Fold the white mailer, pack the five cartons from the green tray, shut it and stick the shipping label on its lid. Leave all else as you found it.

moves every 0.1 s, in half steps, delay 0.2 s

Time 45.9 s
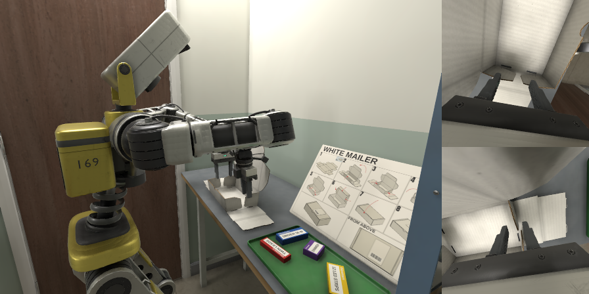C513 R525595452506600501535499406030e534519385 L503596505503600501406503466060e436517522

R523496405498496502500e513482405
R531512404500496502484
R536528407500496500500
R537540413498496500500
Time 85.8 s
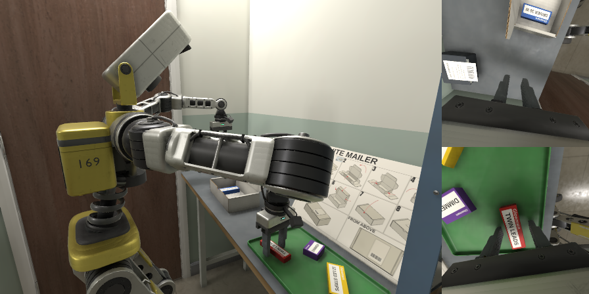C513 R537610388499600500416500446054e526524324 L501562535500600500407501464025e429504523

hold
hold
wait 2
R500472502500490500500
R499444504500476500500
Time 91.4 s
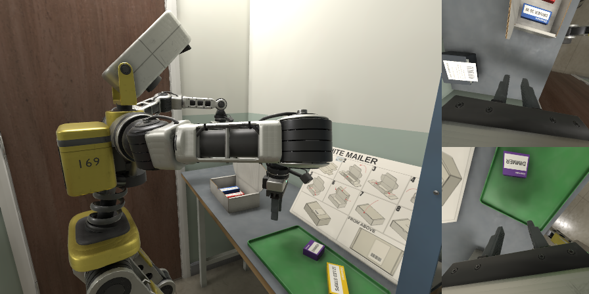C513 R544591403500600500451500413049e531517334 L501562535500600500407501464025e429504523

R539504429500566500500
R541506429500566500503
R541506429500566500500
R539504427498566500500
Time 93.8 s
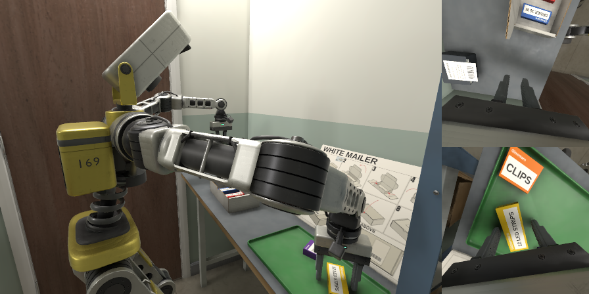C513 R567610359499600500408499540057e520523315 L501562535500600500407501464025e429504523

hold
hold
R498464502500498500504
R495430509500494500500
R485432523500470500500
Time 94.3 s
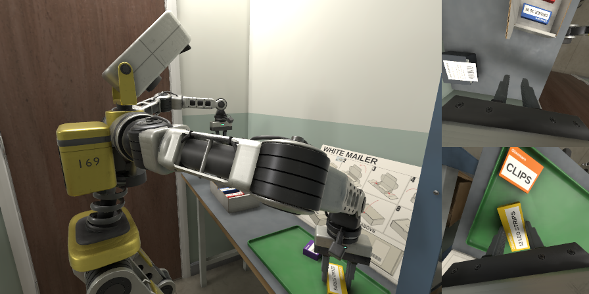C513 R567609359499600500408499539039e520523315 L501562535500600500407500464025e429504523

R478454538500446500500
R471474549500434500500
R466486556500432500500
R465492558500434500500
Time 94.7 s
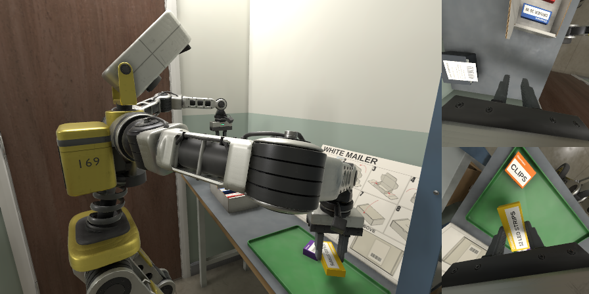C513 R564596365500600500401500512039e518522313 L501562535500600500407500464025e429504523

R467492558500434500500e518486525
R467492558500434502500
R467492558500434502500
R464492556500434500500
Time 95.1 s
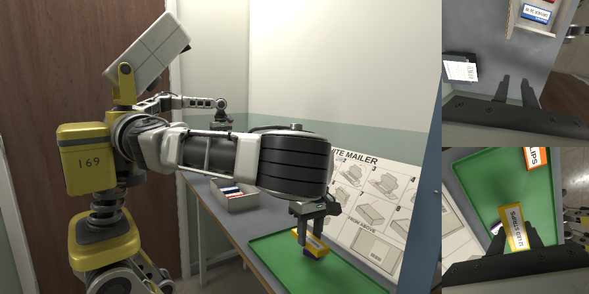C513 R556594378500600500408500460039e521520317 L501562535500600500407500464025e429504523

R464492556500434500500
R465492558500434500500
R467492558500434500500
R466492556500434500500e521488545
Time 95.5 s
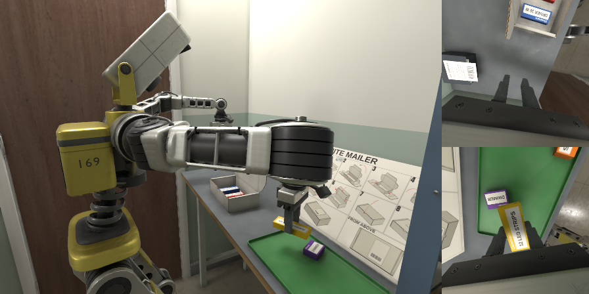C513 R549592391500600499440499420039e526518324 L500562535500600500407501464025e429504523

R464492556500434502500e520484547
R467492558502434502500
R467492558502434500500
R467492558500434500500
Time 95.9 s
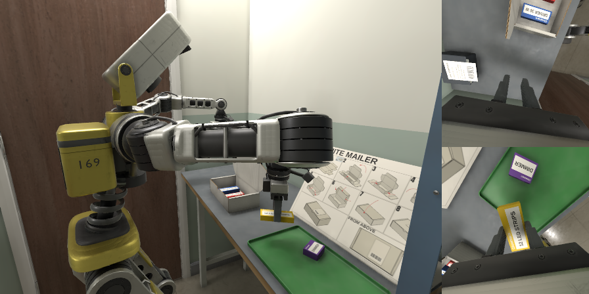C513 R541591403500600499487499401039e531516334 L500562535500600500407500464025e429504522

R465494560500440500500
R465496583500464500500
R464496605500488500500
R464498615e507494616
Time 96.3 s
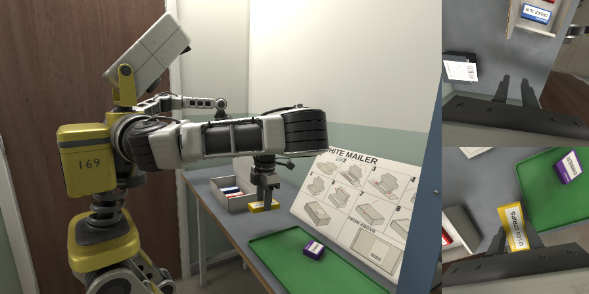C513 R533589417500600499533499406039e535515346 L501562535500600500407501464025e429504522

R463498613e496496616
R463498613e486504616
R463504611e477512611
R467526600e473526597
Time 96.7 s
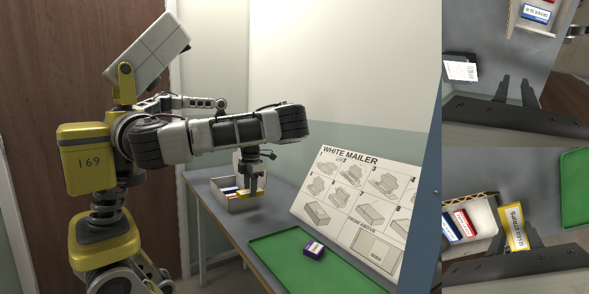C513 R525589442500600499535499406039e536514371 L501562535500600500407501464025e429503523

R475552581e472538579
R487572547e480544552
R498580514502500500500e490546524
R504570499e495540509
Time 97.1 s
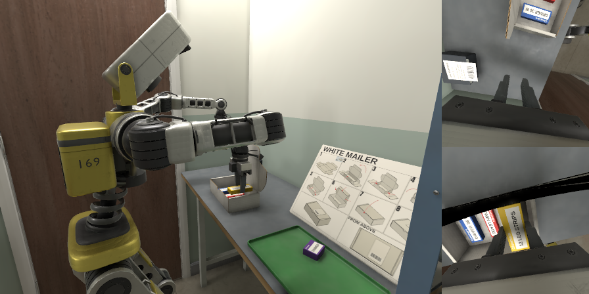C513 R519596463500600499535499406039e531519394 L500562535500600500407501464025e429504523

R504548497500500500512e496524503
R502524500e497512505
hold
hold
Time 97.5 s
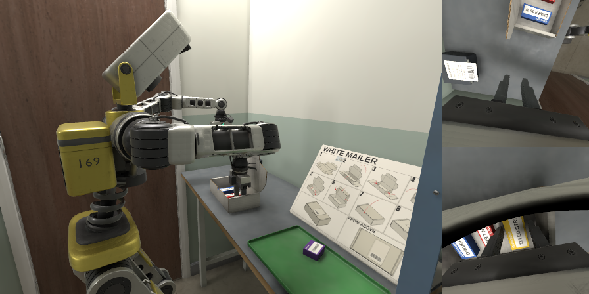C513 R519610463500600499535499406051e529527397 L501562535500600500407501464025e429503522

hold
hold
hold
R500454500
R501410494
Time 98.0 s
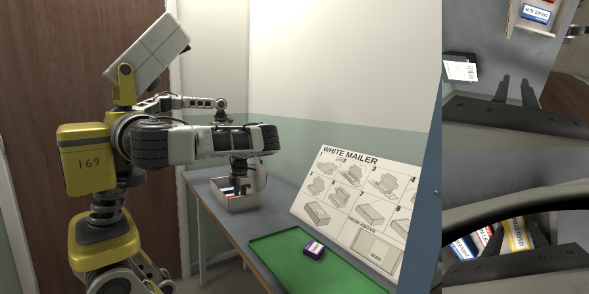C513 R519610463500600499535499406051e529528398 L500562535500600500407501464025e429504522

R508402472
R517420443500500500500
R527452413
R531484392
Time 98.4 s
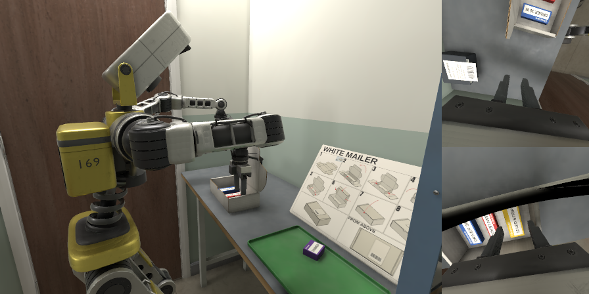C513 R520595461500600499535499406051e531520393 L500562535500600500407501464025e429504522

R534500383
R540504382500498500504e510492383
R557506390500488500500e500498387
R575510397498478500504e492504400
